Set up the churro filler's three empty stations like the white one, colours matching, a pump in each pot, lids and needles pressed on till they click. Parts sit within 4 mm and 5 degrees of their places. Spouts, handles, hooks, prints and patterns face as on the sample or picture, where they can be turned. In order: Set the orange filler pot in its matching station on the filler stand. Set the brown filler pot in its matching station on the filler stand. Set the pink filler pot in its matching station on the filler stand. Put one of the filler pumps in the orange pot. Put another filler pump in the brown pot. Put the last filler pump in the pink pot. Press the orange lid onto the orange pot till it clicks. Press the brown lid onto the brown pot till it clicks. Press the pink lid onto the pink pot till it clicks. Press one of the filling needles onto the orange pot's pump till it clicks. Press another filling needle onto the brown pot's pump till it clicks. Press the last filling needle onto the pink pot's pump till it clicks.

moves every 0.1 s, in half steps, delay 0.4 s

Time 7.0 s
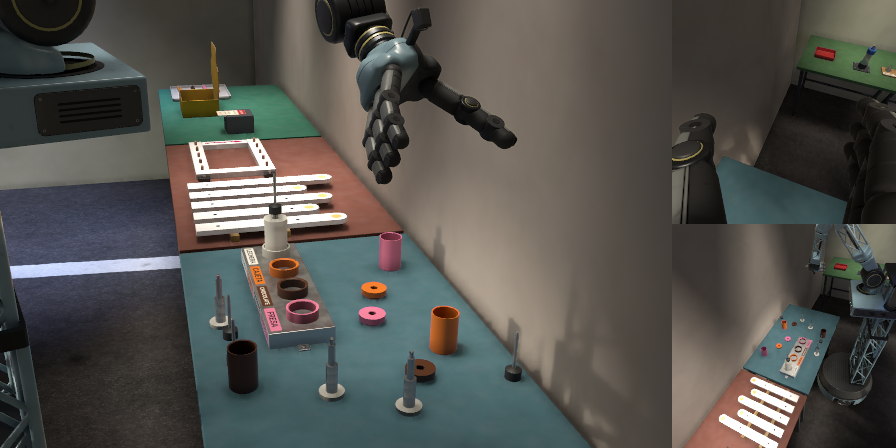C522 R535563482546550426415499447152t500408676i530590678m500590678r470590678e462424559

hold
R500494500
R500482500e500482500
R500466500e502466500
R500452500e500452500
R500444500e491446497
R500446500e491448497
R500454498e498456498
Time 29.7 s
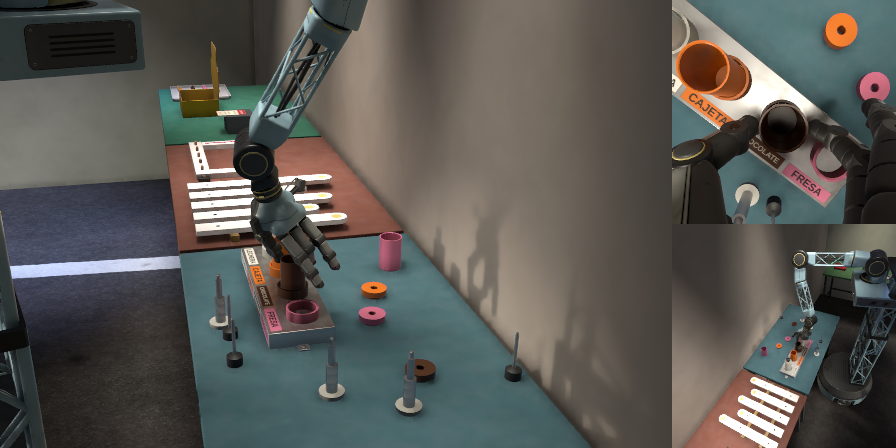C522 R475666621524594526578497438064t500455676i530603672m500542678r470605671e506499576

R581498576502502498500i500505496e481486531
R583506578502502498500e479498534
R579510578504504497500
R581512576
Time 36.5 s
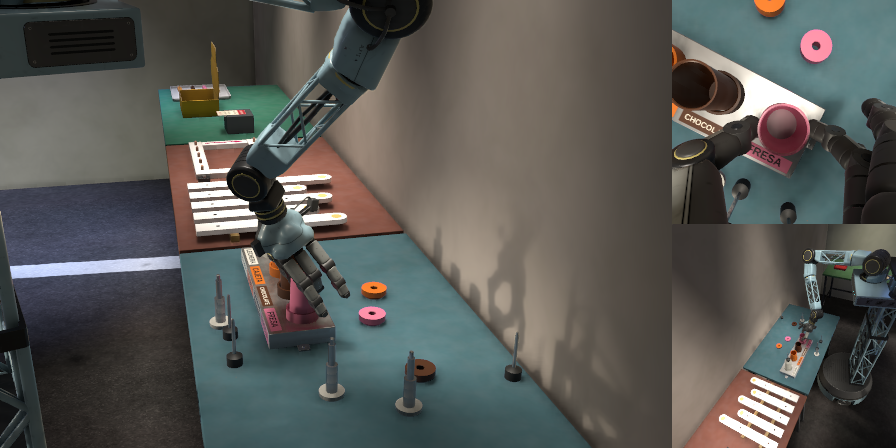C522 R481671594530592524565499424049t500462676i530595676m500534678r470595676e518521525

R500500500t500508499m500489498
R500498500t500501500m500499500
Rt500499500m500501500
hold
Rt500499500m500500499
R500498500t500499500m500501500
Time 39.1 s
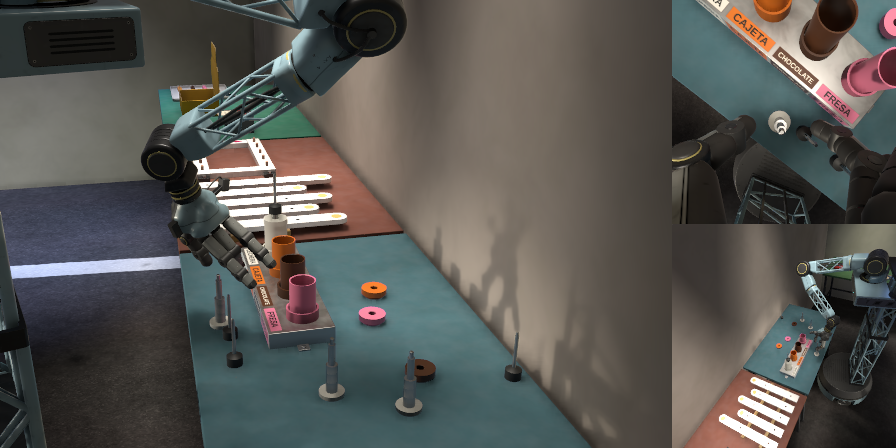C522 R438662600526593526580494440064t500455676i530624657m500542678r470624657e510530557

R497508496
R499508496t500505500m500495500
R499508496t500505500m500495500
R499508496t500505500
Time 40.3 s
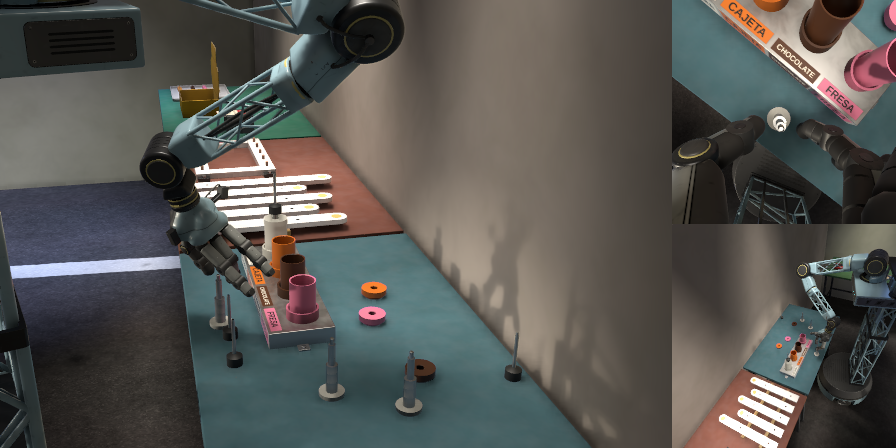C522 R437667598526593525579494439039t500468676i530624657m500530678r470624657e509534557

R500508500t500505500m500496500e472466577
R500508500t500505500m500496500e478482552
R500506498t500505500m500496500e483490535
R500504498t500505500m500496500e488490526
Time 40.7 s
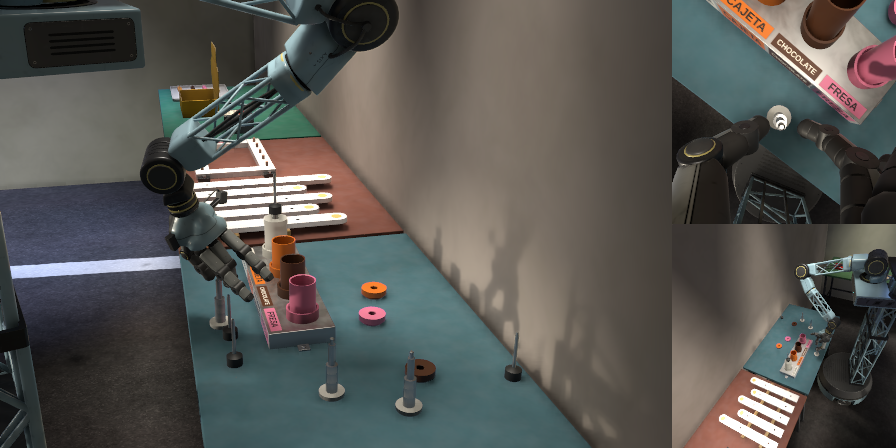C522 R437669598526593525579494439030t500472676i530624657m500526678r470624657e505528572

R500502500t500505500m500496500e495498509
R500504500t500505500m500496500e504508489
R500502500t500505500m500496500e509514478
R502500502t500505500m500496500e509510478
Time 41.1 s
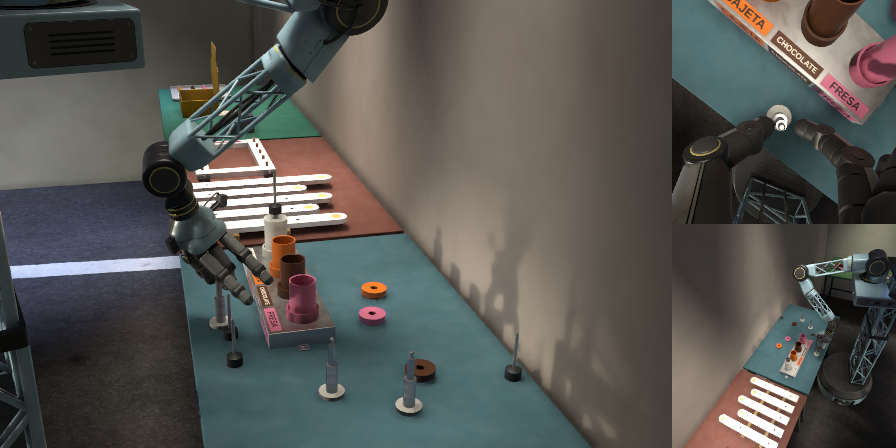C522 R437670598526593525579494439019t500479676i530624657m500521678r470624657e501525580

Rt500505500m500496500e506504487
Rt500501500m500501500
Rt500504498i500498502m500493497r500499501
Rt500509496i500495504m500485494r500495504
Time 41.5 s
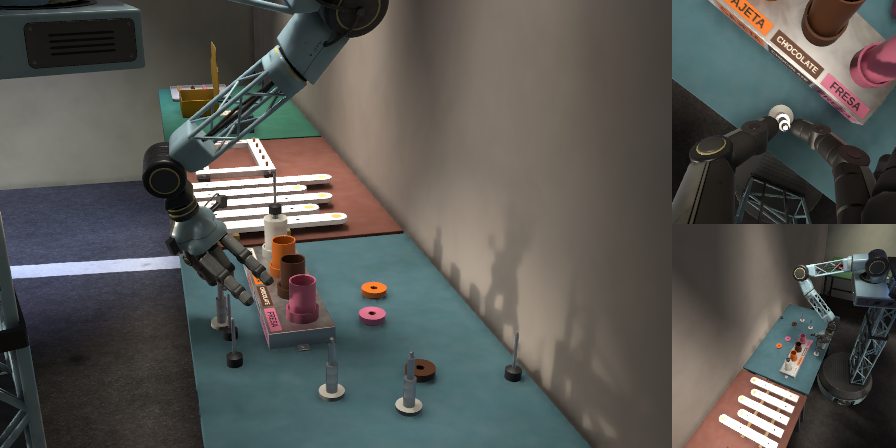C522 R437671598526593525579494439011t500483676i530624657m500517678r470624657e502527577

R500498500t500513494i500493506m500479491r500491507
R503488504i500492506m500481492r500492507
R508476511i500492506m500481492r500492506
R516462526500498500500i500492506r500492506e507452507
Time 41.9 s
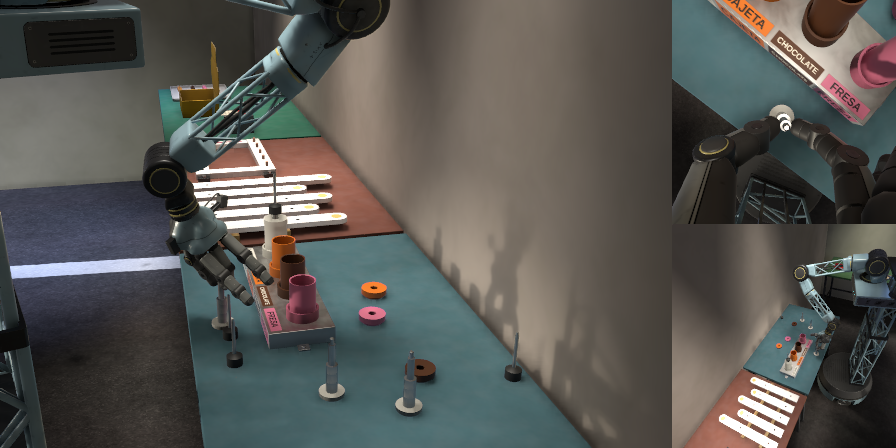C522 R437671598526593525579494439008t500485676i530623658m500516677r470623659e502527577

R524450539500496500500i500492505r500492505e508434509
R533442553500494500500i500492505r500492505e506418511
R538436563500492500500i500492505r500493504e501400518
R541436568500490500500i500492505r500493504e495398519
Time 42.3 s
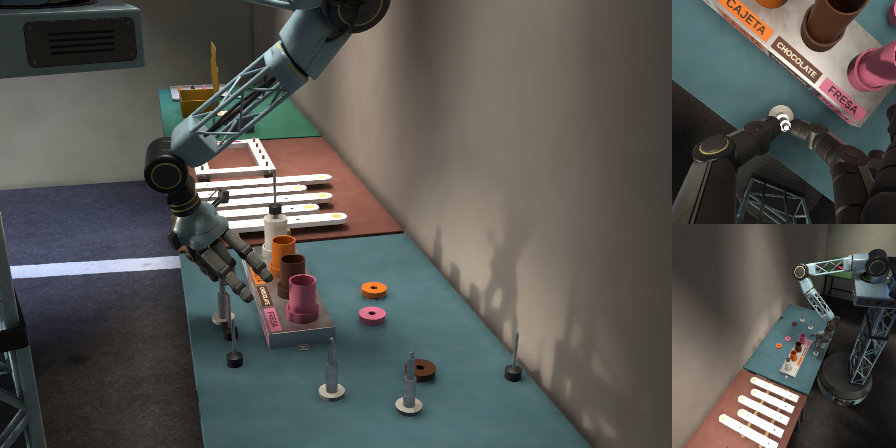C522 R439666600526593525579494439006t500485675i530613666m500515677r470612667e503522578

R542436570500490500500i500492504r500494503e493394517
R542438570500490500500i500491504r500495503e490398514
R542436570500490500500r500496502e485404510
R539440565500492500500e483412509
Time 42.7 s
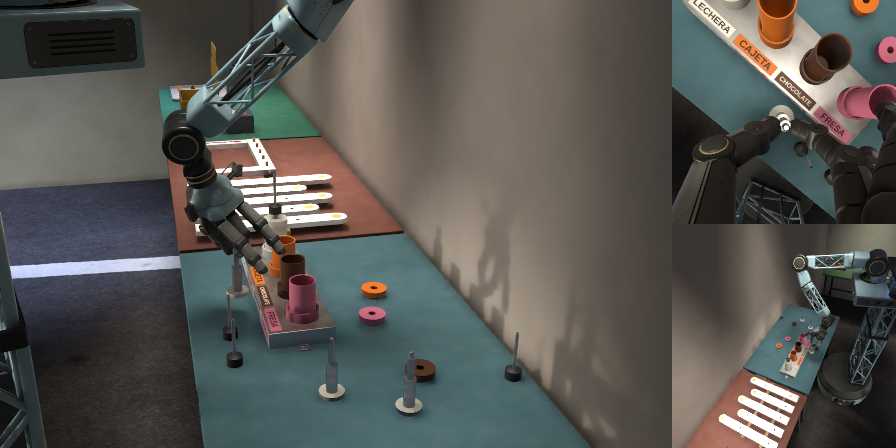C522 R447652614525593527583494444006t500485675i530602672m500515677r470602673e504503581

R536448557500494500500e481422509
R525460545500496500500i500499501r500498501e483442509
R519472529
R510486515
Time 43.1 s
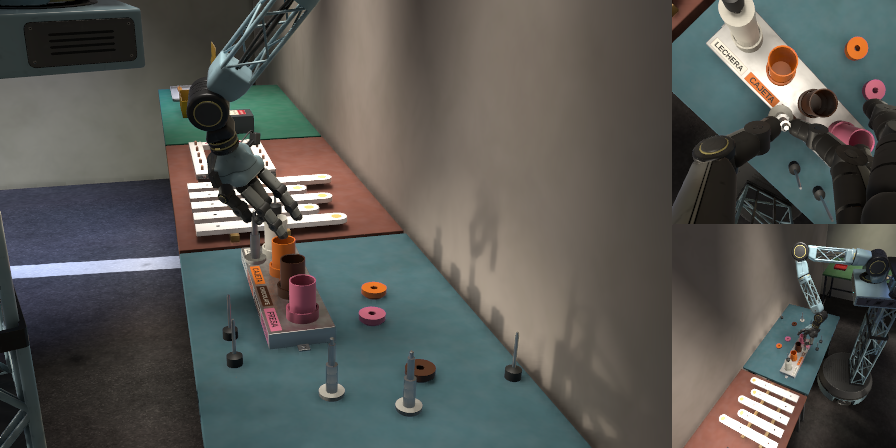C522 R454642627523593528586494449006t500485675i530595675m500515677r470598675e501483583

hold
hold
hold
R508500515
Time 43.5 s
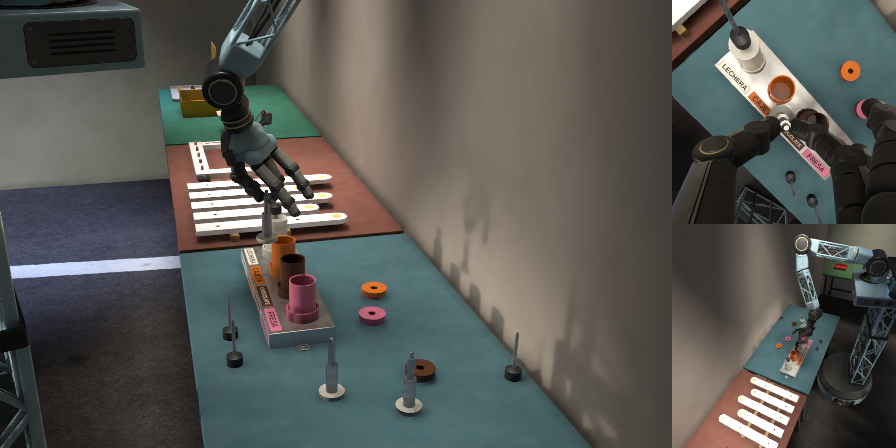C522 R458635634523593528587494450006t500485675i530595676m500515677r470596676e498474585

R519502531
R530504548502500500500
R533508553e494502511
R527516540
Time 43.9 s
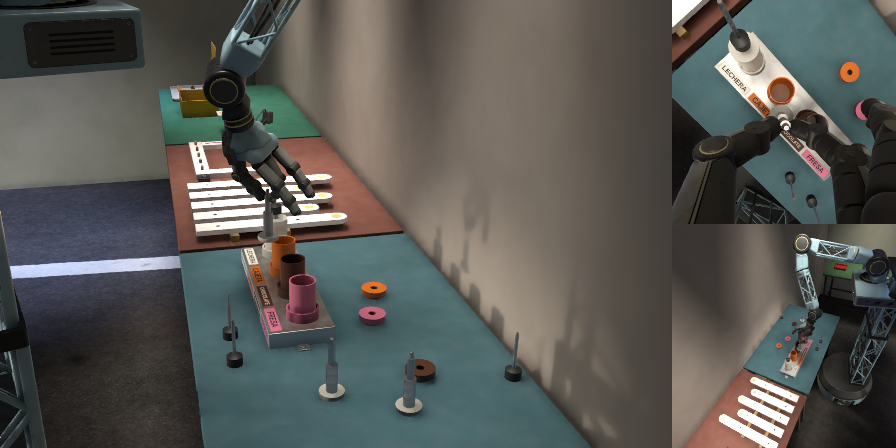C522 R459636636523593528587494450006t500485675i530594676m500515677r470596676e498474585

R516524522
R505526507
R500524502
R498528500
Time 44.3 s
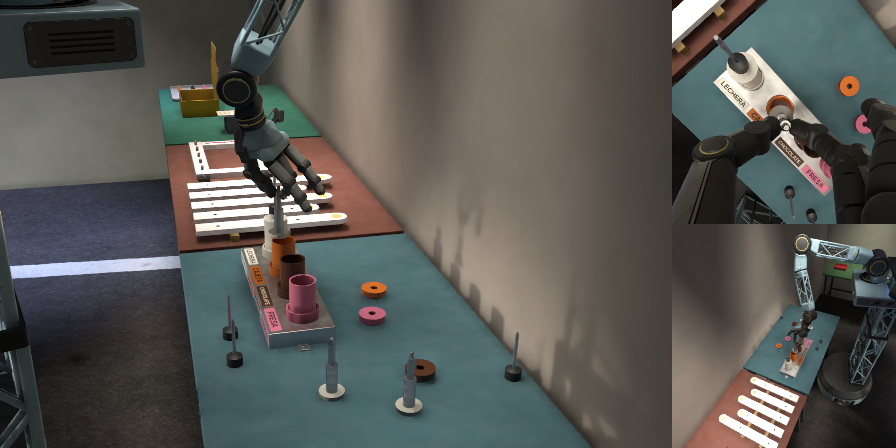C522 R465638644523593529587494450006t500485675i530594676m500515677r470596676e496474588

R500538500
R498550500e508554501
R500556498
R500558498
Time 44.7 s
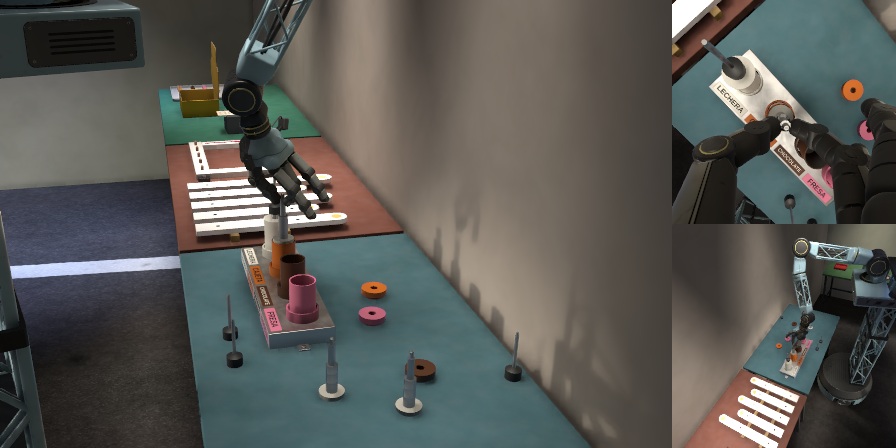C522 R466643645523593529587494450006t500485675i530594676m500515677r470596676e496479589

R500554498
R500542500e508546499
R500530500e507534493
R500514498e506518497
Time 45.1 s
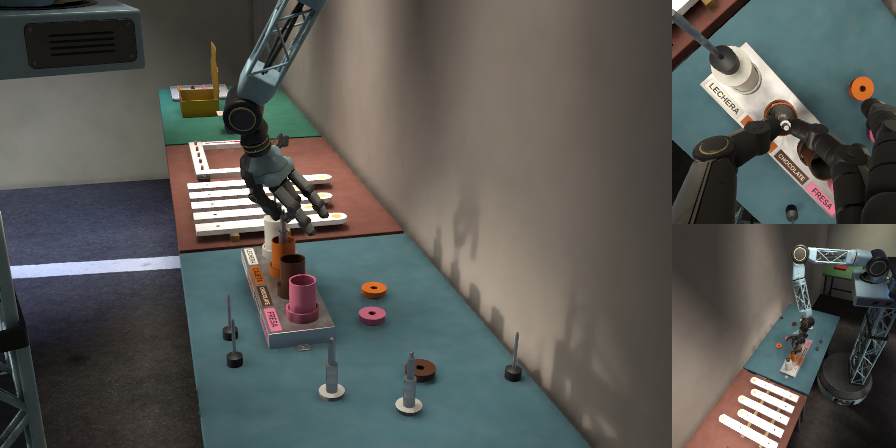C522 R466656645523593529587494450006t500485675i530594676m500515677r470596676e497491590

Re500506500
hold
hold
Rt500509496m500486494
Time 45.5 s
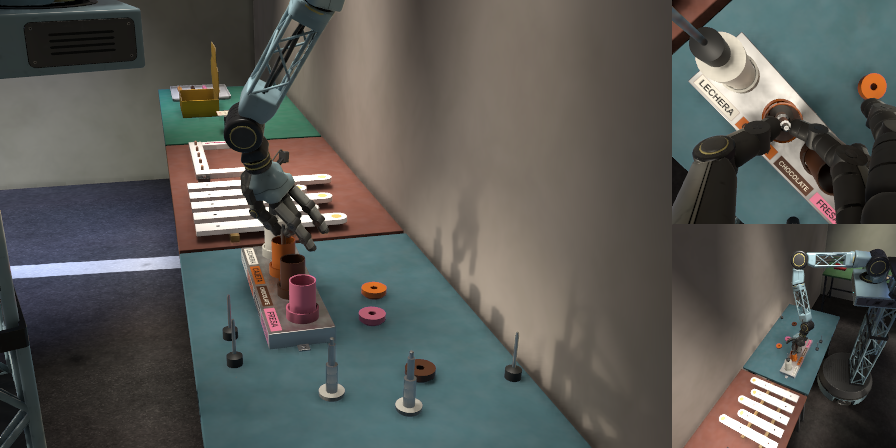C522 R466661645523593529587494451006t500485675i530594676m500515677r470596676e498498590

R500500500t500503499m500495498
R500500500t500499500m500501500
hold
R500498498t500499500
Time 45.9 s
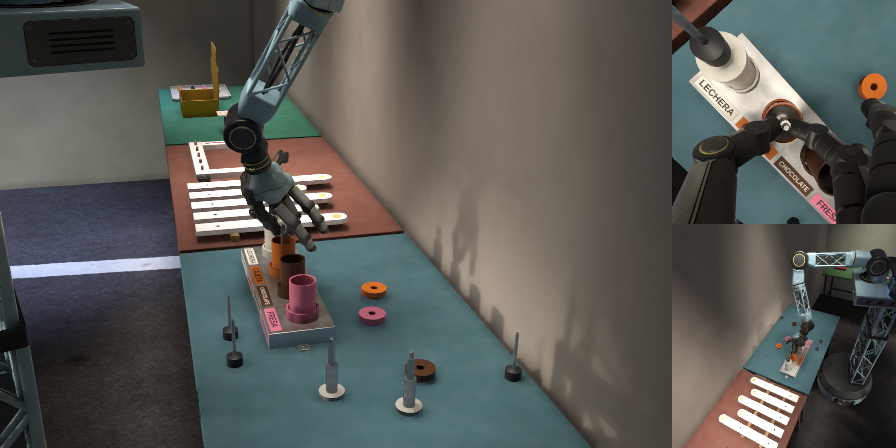C522 R465661645523593529587494451006t500485675i530594676m500515677r470596676e498498590

Rt500499500m500501500
R500492498t500497500m500503500
R499484494t500491500i500510495m500507500r500509495
R500474478t500488500i500519489m500510500r500517490
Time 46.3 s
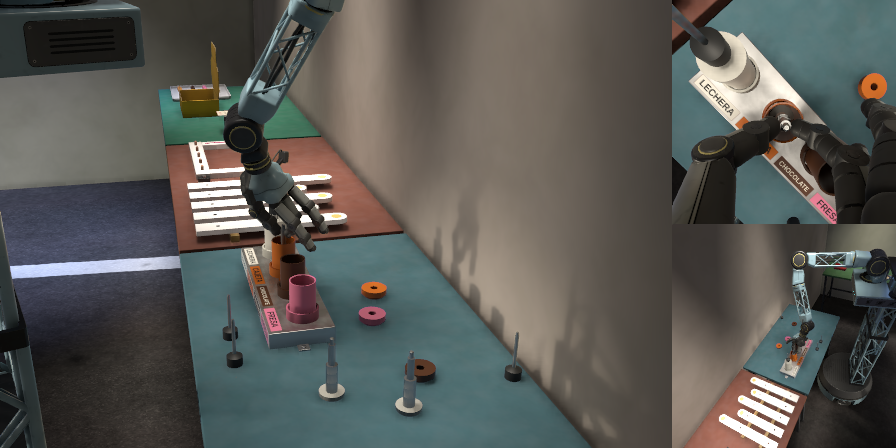C522 R465661645523593529587494451010t500484676i530594676m500517677r470596676e498497590

R502468459i500523486m500507500r500517490
R513474431500504500500t500494500i500519487r500516489e534478446
R524482409500512500500r500513490e543496426
R531494394500520502500i500507494r500510492
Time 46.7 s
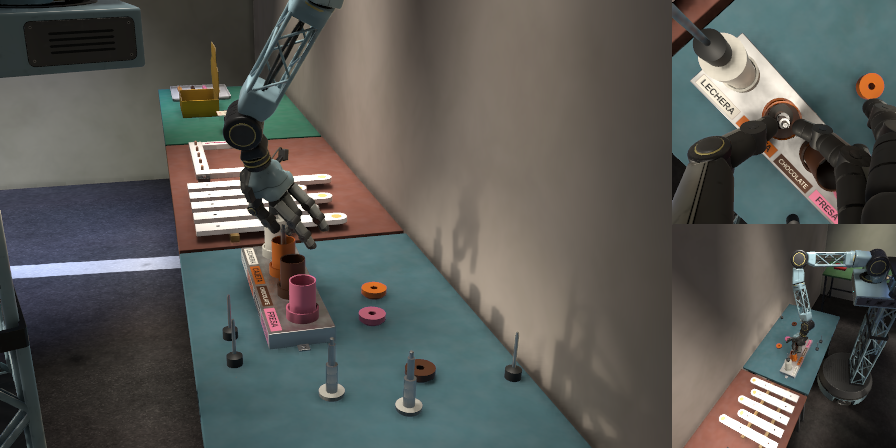C522 R465658644523593529587494450023t500477676i530603672m500523677r470604672e498495589

R533500391500524500500
R533504391500528500500i500503498r500503497e541516412
R533506389500532500500i500502499e541522402
R535506389500534500500e537518403
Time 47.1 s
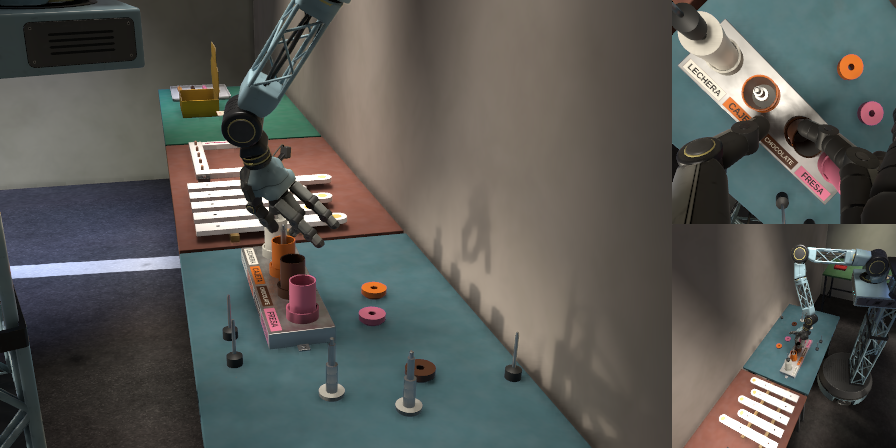C522 R470654624525593527581495442032t500471676i530622659m500527677r470623659e506492576

R535506389500534500500e530514408
R533506391498534500500e525514405
R535506391498534500500e522512399
R535504391500536500500e517510402
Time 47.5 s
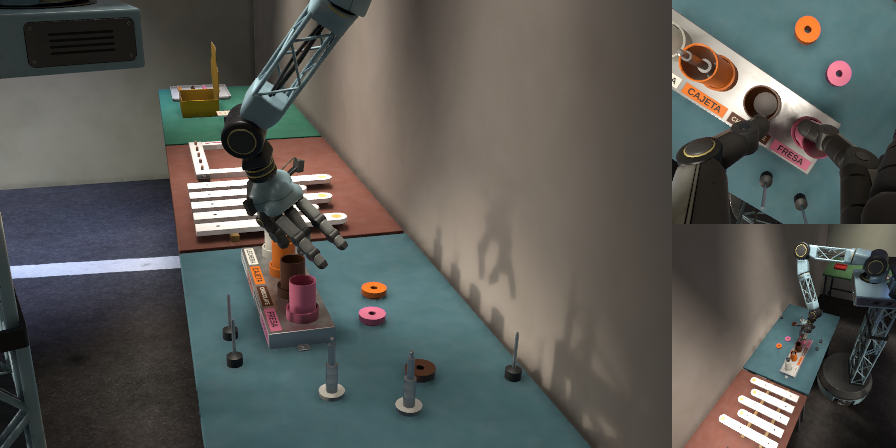C522 R477655601531593521567495426032t500471676i530624657m500527677r470624657e514496557

R537504391500536500500e512506401
R535506391498534500500e508506399
R535506393498532498500e504502402
R535508391500530498500e501500403
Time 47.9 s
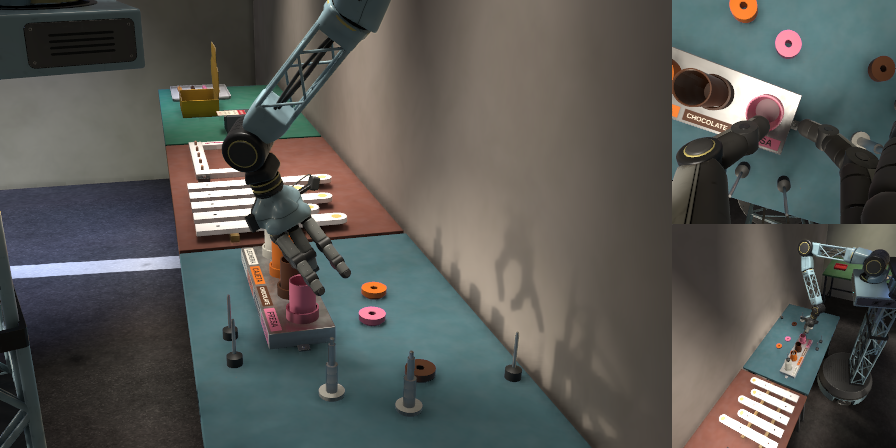C522 R484656578534593513546495411032t500471676i530624658m500527677r470625657e518498536

R535510391500528500500e497494403
R532512398500524500500e493496408
R530518408498518500500e492500422
R521524432498510500500e491514433
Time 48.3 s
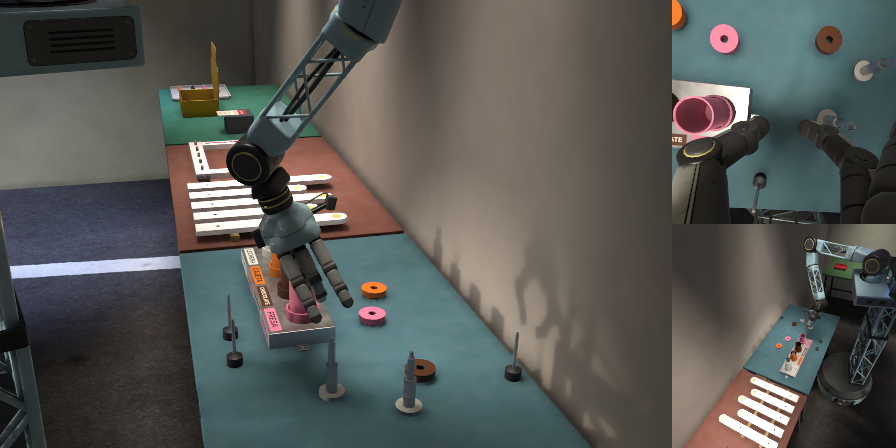C522 R491657555537593504525495403032t500471676i530624658m500527677r470625657e519499515

R517524457
R507514481e487528441
R501506494e493520457
hold
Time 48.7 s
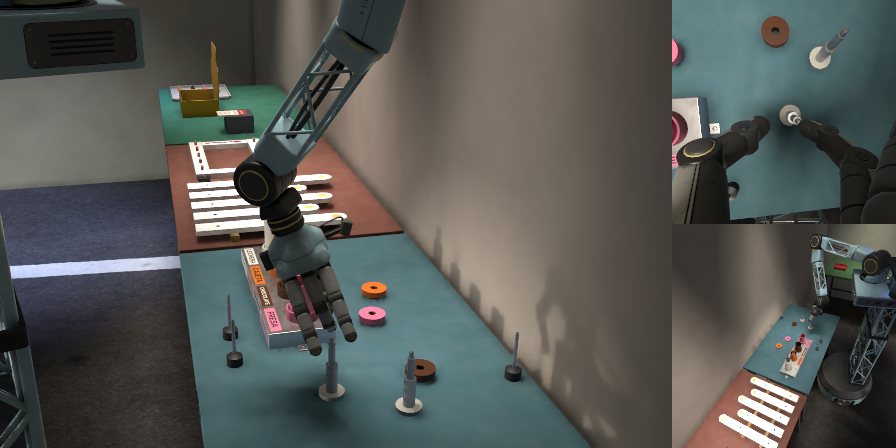C522 R497661538536593500514494401032t500471676i530624658m500527677r470625657e518499498

hold
hold
hold
R500510500t500503500m500498500e496518486
